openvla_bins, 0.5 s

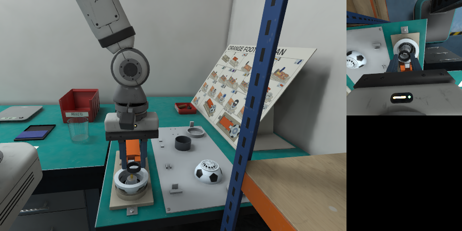R -95 112 458, -5 93 36, -98 3 -20, 33. Base. Camera 359, 5 -93 -36

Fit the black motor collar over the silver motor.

124 139 130 128 128 128 0 128 128 128
